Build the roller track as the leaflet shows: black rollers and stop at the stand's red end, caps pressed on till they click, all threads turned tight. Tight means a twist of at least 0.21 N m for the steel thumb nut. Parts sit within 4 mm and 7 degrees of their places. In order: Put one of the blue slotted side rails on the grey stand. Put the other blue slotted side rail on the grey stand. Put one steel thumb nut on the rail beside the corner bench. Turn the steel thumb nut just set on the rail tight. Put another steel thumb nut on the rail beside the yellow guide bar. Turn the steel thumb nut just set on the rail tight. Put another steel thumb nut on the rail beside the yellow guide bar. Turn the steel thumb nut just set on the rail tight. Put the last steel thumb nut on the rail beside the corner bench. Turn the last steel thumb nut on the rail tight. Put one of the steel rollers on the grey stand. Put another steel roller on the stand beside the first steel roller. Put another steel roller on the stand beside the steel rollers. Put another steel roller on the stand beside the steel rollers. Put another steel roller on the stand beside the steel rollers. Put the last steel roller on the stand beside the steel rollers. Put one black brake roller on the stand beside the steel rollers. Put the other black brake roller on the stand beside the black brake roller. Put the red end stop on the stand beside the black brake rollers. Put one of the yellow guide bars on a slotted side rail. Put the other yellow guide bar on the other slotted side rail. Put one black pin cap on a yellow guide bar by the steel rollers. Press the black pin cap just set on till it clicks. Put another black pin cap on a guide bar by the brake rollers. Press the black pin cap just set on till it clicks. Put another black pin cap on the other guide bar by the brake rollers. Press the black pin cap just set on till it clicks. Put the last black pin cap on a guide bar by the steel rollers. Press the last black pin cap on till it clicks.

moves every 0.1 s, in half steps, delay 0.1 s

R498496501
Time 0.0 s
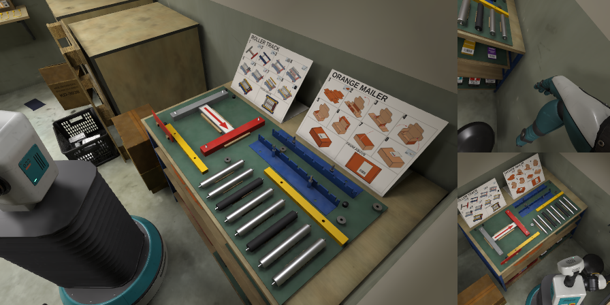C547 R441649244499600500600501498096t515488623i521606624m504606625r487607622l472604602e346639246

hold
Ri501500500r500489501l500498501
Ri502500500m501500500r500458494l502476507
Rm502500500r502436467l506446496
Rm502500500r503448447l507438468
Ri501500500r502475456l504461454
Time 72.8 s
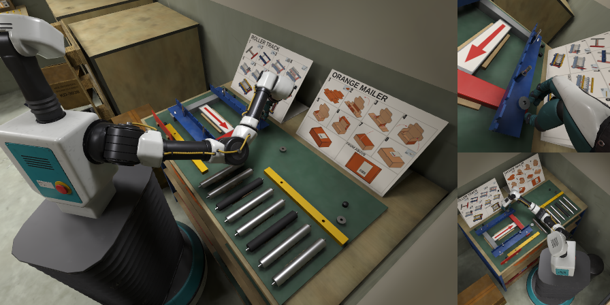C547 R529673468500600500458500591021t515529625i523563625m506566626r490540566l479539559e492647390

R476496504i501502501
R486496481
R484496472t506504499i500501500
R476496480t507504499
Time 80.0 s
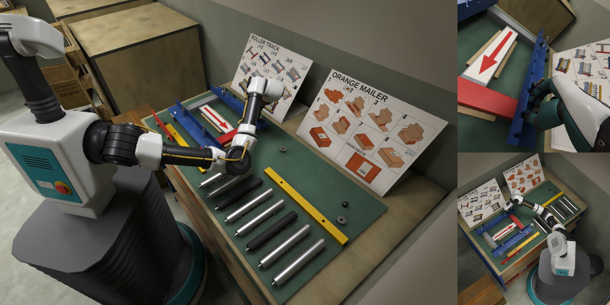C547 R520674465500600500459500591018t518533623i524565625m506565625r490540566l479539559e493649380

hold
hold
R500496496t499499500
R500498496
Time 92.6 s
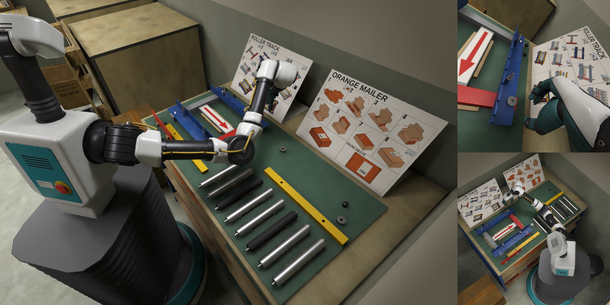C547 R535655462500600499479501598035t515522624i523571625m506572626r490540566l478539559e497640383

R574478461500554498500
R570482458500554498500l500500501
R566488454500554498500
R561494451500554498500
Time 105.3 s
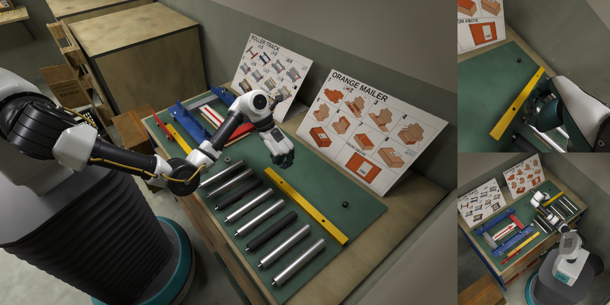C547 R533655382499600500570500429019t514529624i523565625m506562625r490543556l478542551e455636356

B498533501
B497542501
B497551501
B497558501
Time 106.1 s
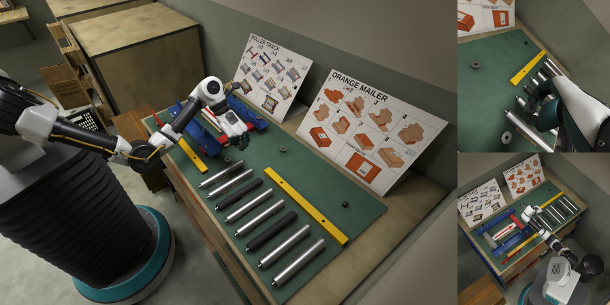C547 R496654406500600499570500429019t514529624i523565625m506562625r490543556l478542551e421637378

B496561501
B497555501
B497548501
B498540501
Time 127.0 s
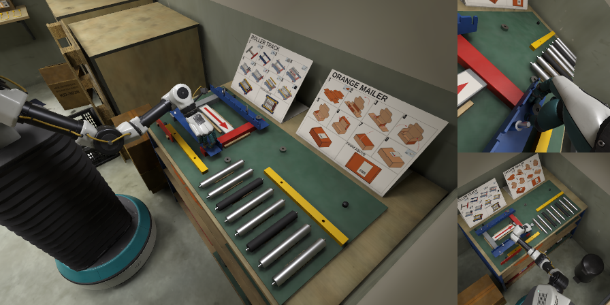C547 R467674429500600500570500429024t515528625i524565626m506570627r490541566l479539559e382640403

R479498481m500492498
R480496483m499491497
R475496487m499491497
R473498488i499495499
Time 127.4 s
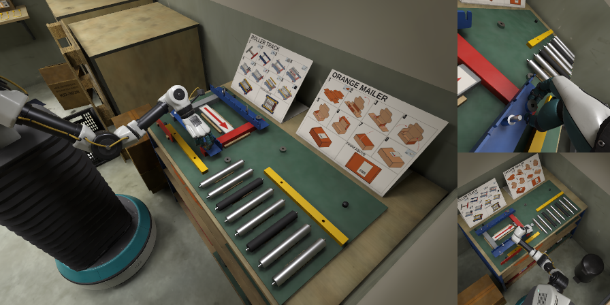C547 R464674426500600500570500429026t515528625i525569626m507568626r490541566l479539559e381642398

R479498481i498492498
R492498475i498489498m500502501
R516496478i498490498m500503502
R534496487i499497499m500503501
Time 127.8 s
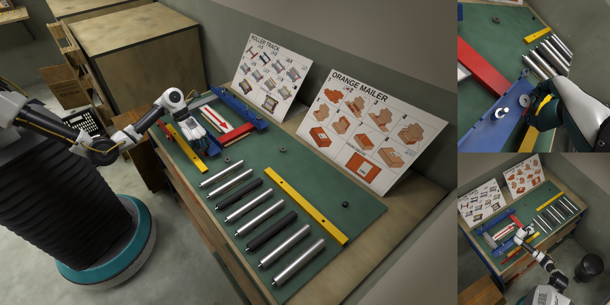C547 R461674422500600500570500429021t515528625i524565625m506562624r490541566l479539559e379643393

R521496508i500502501
R503496524
R501496529i501503501
R510496524t505502500
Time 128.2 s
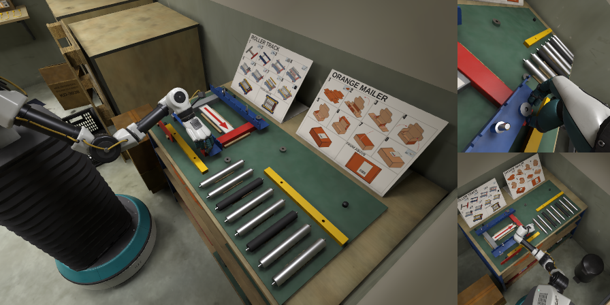C547 R465674423499600500570500429023t511527625i523564625m506565625r490541566l479539559e382641396

R522494510t506503500
R526496502t506504499
R514496506t505506499
R498494515t503508498
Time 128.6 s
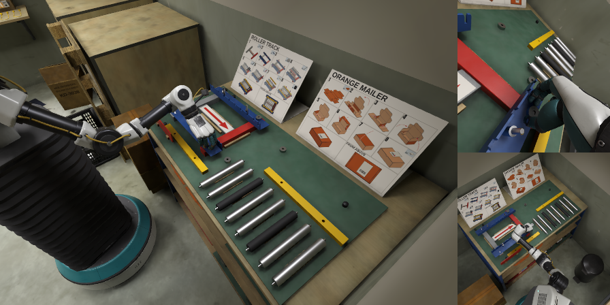C547 R469674426499600500570501429027t515523625i524565626m506565625r490541566l479539559e383639401

R481494519
R472496517t499501500
R475496502t497498500
R479498486t497498501
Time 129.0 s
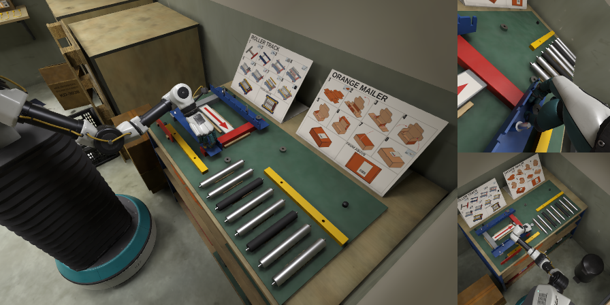C547 R467674429500600500570500429022t518531624i524565626m506569626r490541566l479539559e382639403

R479500479m500492499
R478498482m500491498
R474498485m500491498
R472498486i498496499m500492497
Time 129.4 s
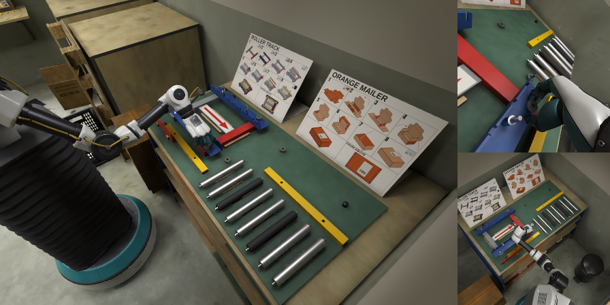C547 R464674426501600500570500429025t515529625i525569626m507569627r490541566l479539559e381642398

R483496485i498492498m500497499
R496498482500498500500t500495500i498495498m500507501
R504498486500492500500i498495498m500508501
R507498496500484500500i499500499
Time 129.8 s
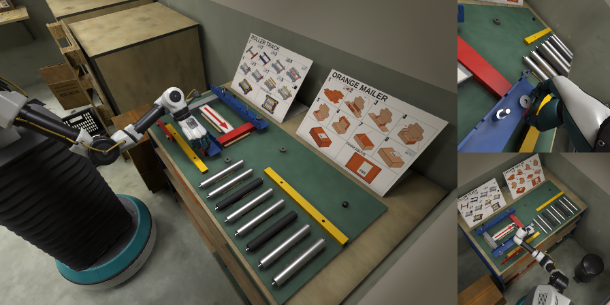C547 R461674423500600500570500429022t515528625i524567625m507563625r490541566l479539559e380643394

R508498506500478500500i500502500
R510496512500474500500i501503501
R513494515500472500500
R511496515500474500500t500507500i501497501m500495500
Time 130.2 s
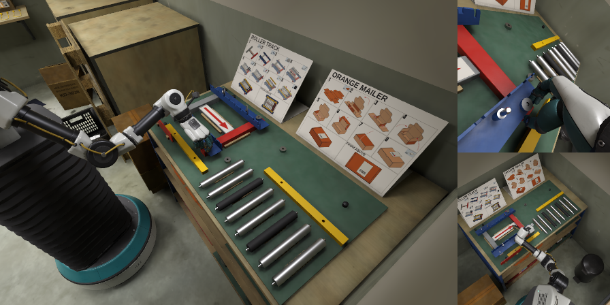C547 R463674424500600500580500440030t515524625i523568625m507569625r490541566l479539559e380643391

R503496510500484500500i500495500
Ri500494500m500495500
R496496501500502500500t500500499i500494500m500495500
R498498501500508500500t501509498i499495499m500496499
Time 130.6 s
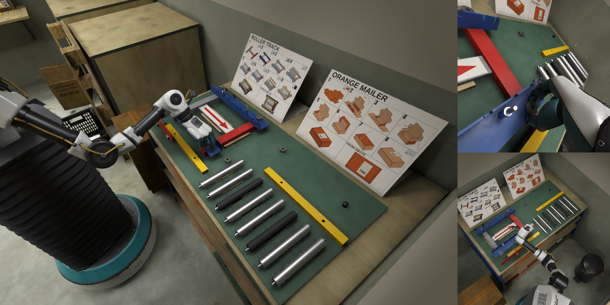C547 R465674426500600500587500451023t515528625i524566626m507566625r490541566l479539559e380643390

R496498501500524500500t502525491i498489496m499490495r500500498l500500498
R496498501499542498500t504538483i497483493m499484492r500500497
R496496501499552498500t505540481i497481492m499481491l501500497
R497496499500556500500t507538482m499480491r500500497
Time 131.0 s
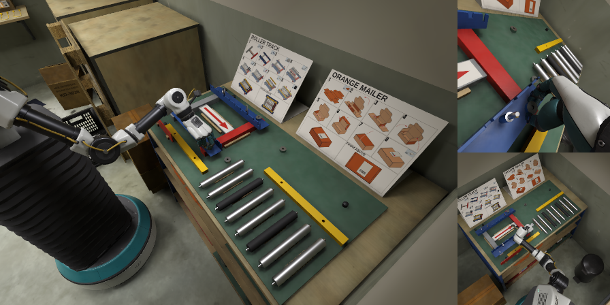C547 R465674426500600500578500437019t513531624i524563625m506565625r490541564l479539558e381642396

R497496497500554500500m498479490r500500497l501501497
R495496497500554500500t510538482
R495496497500554500500t511538482r500500497l500500498
R495496497500554500500t513537482l500500498
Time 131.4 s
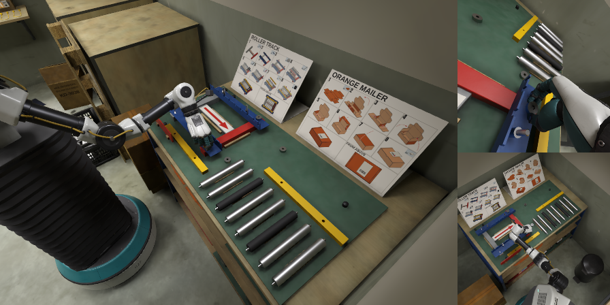C547 R465674426500600500547500412017t510532623i524562625m505565625r490541561l479540555e384637408

R494494495500554500500
R497494497500550500500t510529488i497486495m500485493r500500498
R497494497t501511497i499495498m500495498r500501500
R495494497500500500500t497499500i500501500m500502500r500500501l500500501
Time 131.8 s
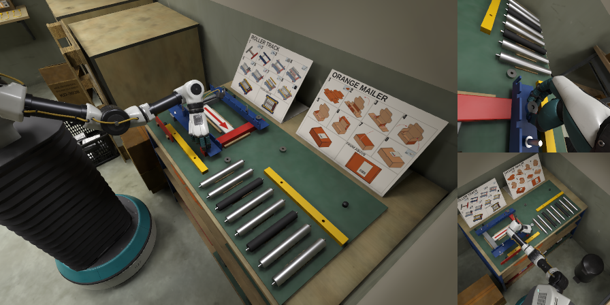C547 R465674426500600500510500401017t512532624i524563625m505564625r490540558l479540553e389627417

R495494497500482500500t498497500i500503500m500504500
R495494497500472500500t498496499i500504500m500505500
R497496497500452500500t502493499i499506500m501507500r500500502l501499502
R497496499500434500500t504494500i499506500m502503500r500499503l501498503
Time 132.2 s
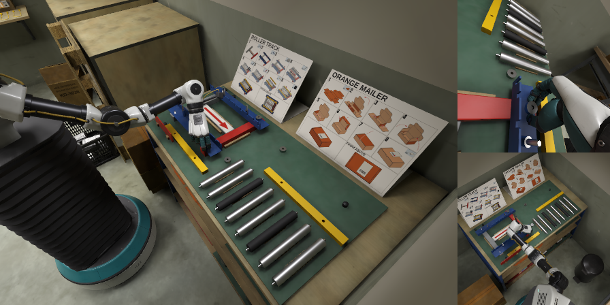C547 R465674426500600500519500402024t510528624i525566625m504568625r490540559l479540554e387630415

R497496499500424500500t505497501i499502500m502500500r500498503
R497496499500422500500r500500502l500500502
R496496499500422500500r500500502l500500502
R496496501500430500500
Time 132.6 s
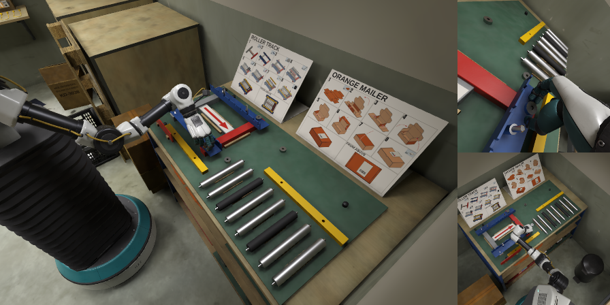C547 R465674426500600500566500425032t514523624i524570625m506570625r491539563l479538557e382640401

R496496501500456500500r500500502
R496496501502484499500l500501501
R498496501
Rr499501501l500501501
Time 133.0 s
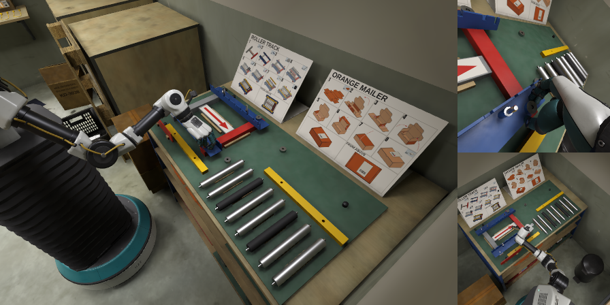C547 R465674426500600500587500451031t515523624i524570625m506570625r491539565l479538558e380643390

hold
Rl500500501
Rt500505500i500496500m500496500
R497496499500502500500
Rt500505500m500496500
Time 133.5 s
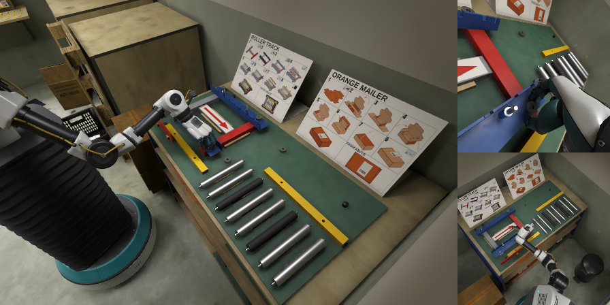C547 R465674426500600500587500451030t515524624i524569625m506569625r490540566l478539560e380643390

R497496499499504498500t500505500i500496500m500496500
R497496499499512498500t500505500m500500501
R498496501500524500500t500501500i500501500m500499500
R498498501500534500500t502515495i499494498m499493497r500500499l501500499
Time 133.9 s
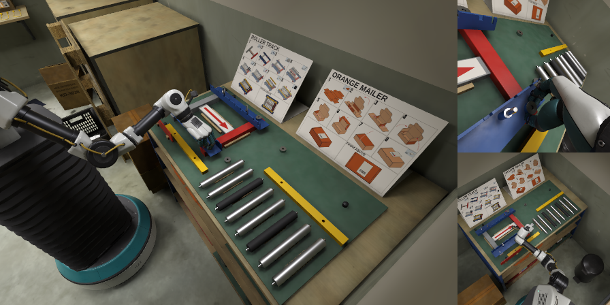C547 R465674426500600500585500447022t514528625i524565625m506566626r490540566l478539560e380643391

R498498501500538500500t504529488i498487495m499485493r500500497l501500497
R497496499500538500500t506539481i497481493m499481490
R499494498500538500500t507537482m499482491r500500497
R499494498500538500500i496481493r500500497l501500497
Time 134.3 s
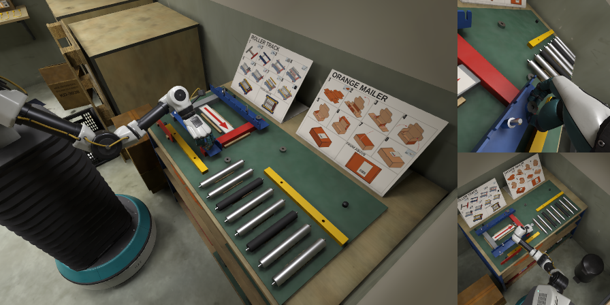C547 R465674426500600500568500427018t512532624i525564625m506564624r490540563l479539557e381641400

R497494497500540500500t510536483m500482492
R497494497498540501500t512536482r500500497
R497494497498538501500r500501497l500500498
R497494499500538500500
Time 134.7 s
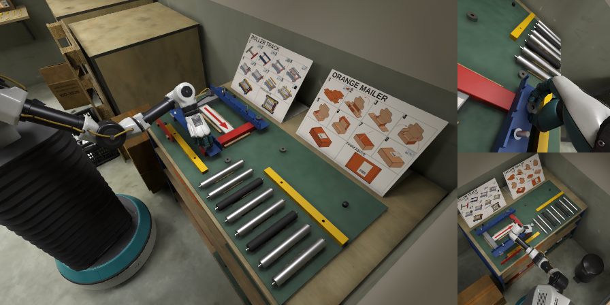C547 R465674426500600500544500410017t509532623i523563624m507563624r490540560l479539555e384636408

R497494499500538500500t514537482r500501498l500501498
R497494499500532500500
R497494499500524500500t517537482r500501498
R497494499500516500500
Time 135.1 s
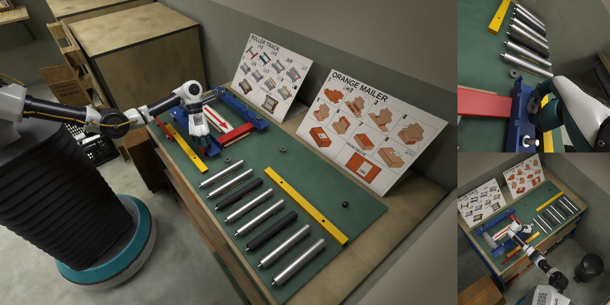C547 R465674426500600499520500402016t507532623i523562624m508564624r490541558l479540552e388630415

R497494499500514500500t518537481m498481491r500501499l500501499
R497494499501514497500
R497494499501514497500t519537481r500501499
R497494499500512500500
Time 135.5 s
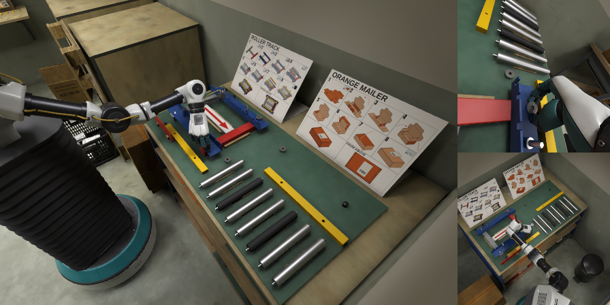C547 R465674426500600500509500400016t507532623i523562624m508564624r490542557l478541551e389626418

Rt520538481r499501499l500501499
hold
Rt521538480m496480490
hold
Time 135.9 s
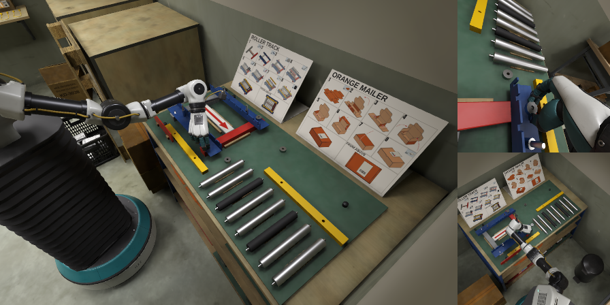C547 R465674426500600499505499400016t508532623i523562624m509564624r490543556l478542551e390624419

R497494499502498499500t512521493i499491497m499490496
R499494498502492499500t499500500i500499500m504501500
R501492497502486499500t498497500i499501500m505506502
R504494499502478499500t498496500i499503500m503507501
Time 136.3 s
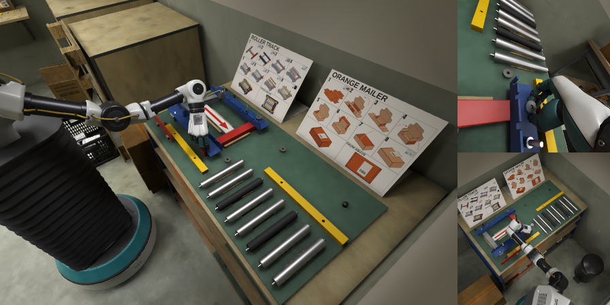C547 R465674426500600500507500400016t510532624i525564625m505561624r489543556l478542551e389626418

R500496500500462500500t501492500i499507500m502508500r500499502l500499502
R496496499499442498500t505493500i500506500m500507500r500498506l501498503
R493496498499428498500t507495500i500502500m499502500r500499504l501498506
R495494497500422500500t505499500r501498504l501499503
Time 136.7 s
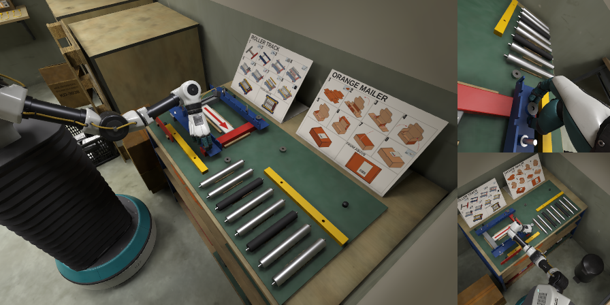C547 R466674426500600500535500406032t509524624i523570625m508571625r490541558l478541552e386634411

R496496499500424500500t503501501r500499505
R496496501500424500500i500500501m499499501l500500502
R496496501500442500500r500501503
R497496499502472499500r500500502
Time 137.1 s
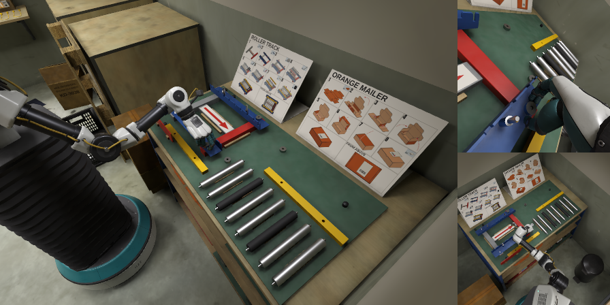C547 R465674426500600500580500440032t514523624i523569625m507570625r490540564l478540556e381642394

R498496501502492499500r500500501l500500502
Rr500500501
R496496501
Rt500506500i500494500m500494500l501499501
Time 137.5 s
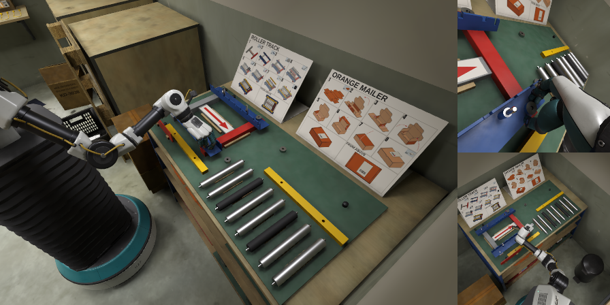C547 R465674426500600500587500451032t515523625i523570626m506570626r490540566l478540558e380643389

R497498499498502501500
R498500501t500506500i500493500m500494500
R496498501499504498500m500494500
R496498501499512498500t501508498i500495498m500496498
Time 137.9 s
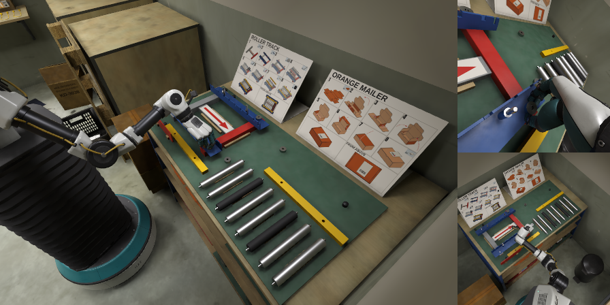C547 R465674426500600500587500450022t514528625i524565626m506565626r490540566l479539559e380643390

R498498501500524500500t503523492i498488495m499489494r500500497l500501498
R498498501500534500500t505536484i497481493m499482491l501500497
R498496501500538500500t507539481i497480492m499480490r500500497
R497496499500540500500i497480492r500500497l501500498
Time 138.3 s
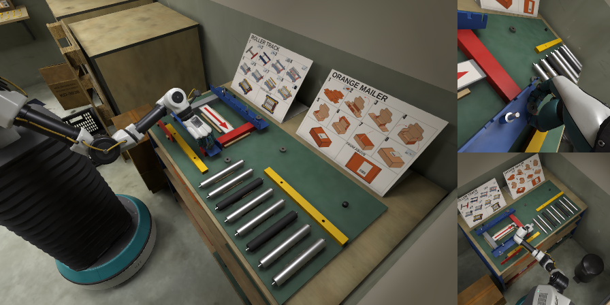C547 R465674426500600500578500437018t511530624i524563625m506564625r490540564l479539558e381642396

R497496499500540500500t512538482m498479490r500500497l500500498
R497496499500538500500l500500498
R496494499500538500500t516537482i496482493r500500497l500500498
R497494499500538500500
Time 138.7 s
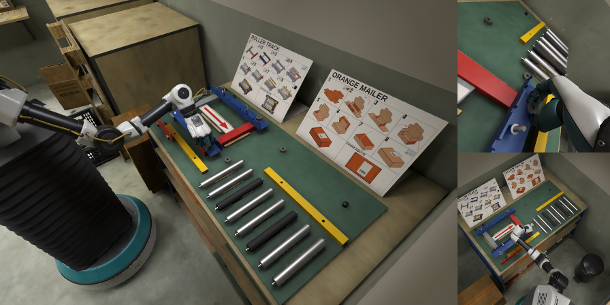C547 R465674426500600500557500418015t507532623i525561625m504562625r490540561l479539555e383639404

R497494499500540500500t517537482i495481492m503482491r500501497l500501498
R497494497500534500500
R497494497500524500500
R497496499500516500500t516537481m498479489r500501498l500501499
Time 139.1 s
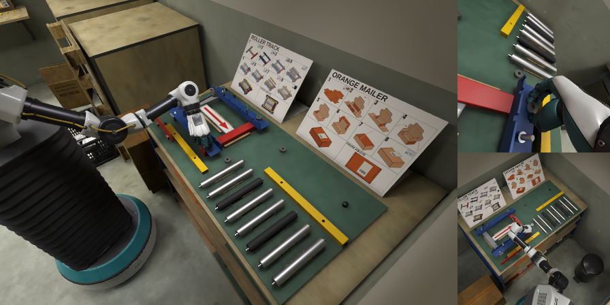C547 R465674426500600500533500406015t509532623i527560625m507563625r490541558l479540553e386633411

R497496499500514500500
R497496499500514500500t517537481i493481492l500501499
R497496497500514500500t518537481m502480490r499502499l500501499
R495496497500520500500
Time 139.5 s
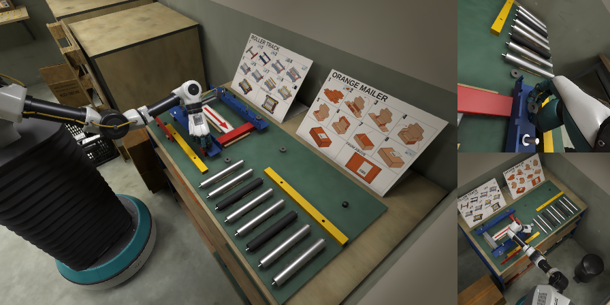C547 R466674426500600500523500403014t509533623i526560625m502563625r490541556l478541552e387630414

R495496497500530500500
R495496497500528500500
R500496500502516499500t518538480i496478490
hold
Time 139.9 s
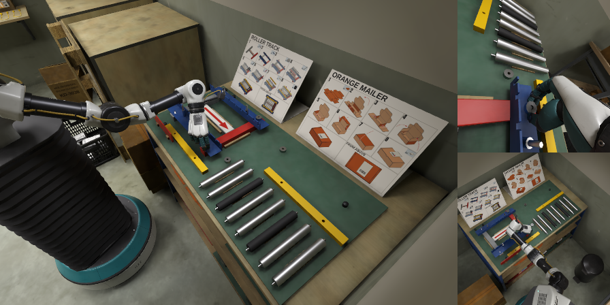C547 R465674426500600499507499400016t510531623i524563625m509563625r490543556l478542551e389625418

hold
R503494501501494497500t515529488i497483494m497485493
R503492501501488497500t506511497i499494498m499495498
R503492501502482499500t500499500i500501500m500501500
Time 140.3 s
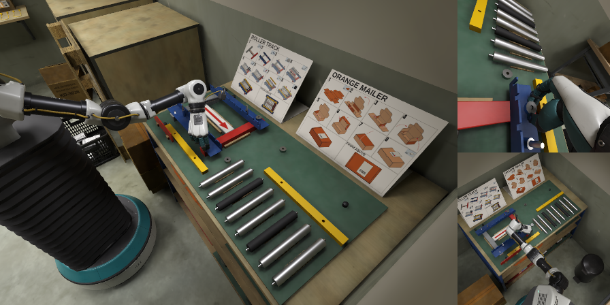C547 R465674426500600500506500400017t510531623i524563625m509563625r490543556l478542551e389625418

R503494501500472500500t500497500i500503500m501503500
R503494501499452498500t500496500i500505500m501505500
R501494502501432497500t504493500i500508500m500507500r500498504l501498502
R496494501502424499500t505493501i500505500m499506500r500499504l500499503
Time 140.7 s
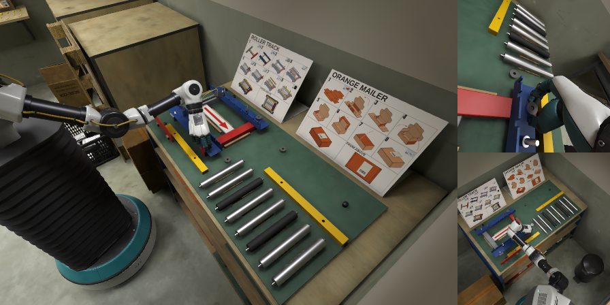C547 R466674426500600500528500404024t509528624i524566625m509567626r490543556l478542551e387632413

R495496497500422500500t505497501i500501500m498502500r500498507l501498506
R496496499500422500500i500499500m498499500l500499504
R496496499499428498500t501502500r500500504
R496496501499454498500r500500502l500500502
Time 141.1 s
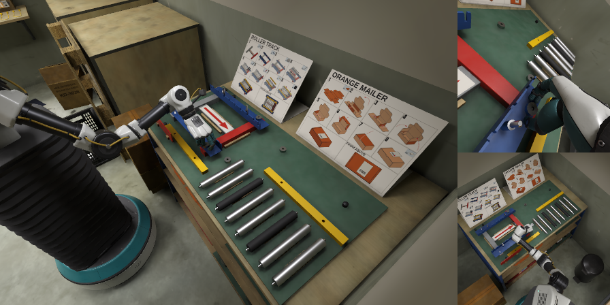C547 R466674426500600500575500434033t515522625i524570625m507571625r490541562l478540556e381641397

Rr500500502
R498496501l501500502
Rr500500502
Rt500505500i500495500m500495500l501500501
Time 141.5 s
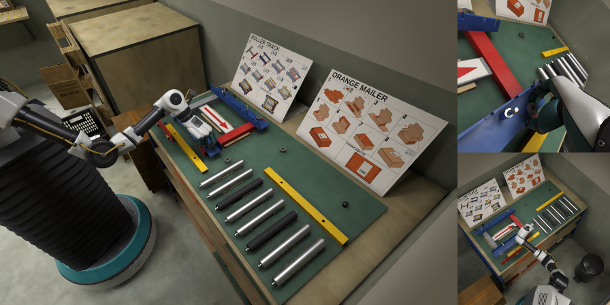C547 R466674426501600500587499451032t515523624i524570625m507570625r490541565l478539558e380643390

R497498497501502502500
R494498495t500505500i500494500m500495500
R495498497500502500500t500499500i500494500m500494500
R497498499500506500500t500499500i500499500
